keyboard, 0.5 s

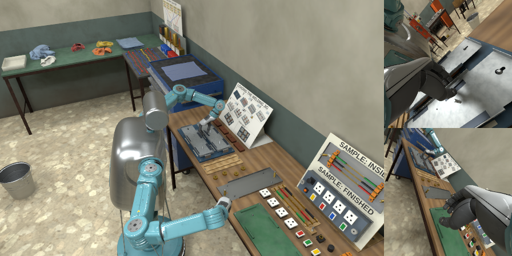R 101 1007 790, 12 97 23, 43 -26 87, 22, tips 15 29 124, 22 65 125, 4 65 125. L 49 1155 1594, 0 100 0, 92 0 38, 17, tips 15 -30 124, 21 -63 125, 4 -63 125. Base. Camera 1198, -2 57 82, 100 4 0

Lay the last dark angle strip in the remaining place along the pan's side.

L> a4 s1 x5 thumb 1 -4 -1 index 0 3 0 middle 0 4 0
